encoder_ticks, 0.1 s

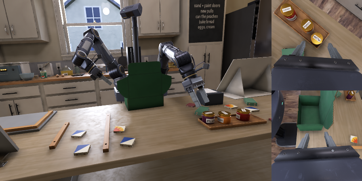R joints 36 17 11 96 23 74 -128, 426 -281 997, 10 71 -70, 99 0 14, 50. L joints -23 70 -28 39 -14 57 47, 747 127 917, 41 24 -88, 49 -87 0, 75. Torso joints 479. Base. Camera 1319 -301 1142, -96 19 -22, 21 98 -6
2459,2246,2168,3146,2308,2887,586,50,1790,2843,1726,2495,1890,2696,2587,75,479,0,0,2048

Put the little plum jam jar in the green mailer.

2459,2247,2168,3145,2308,2887,587,50,1801,2859,1728,2476,1892,2693,2583,75,479,0,0,2048
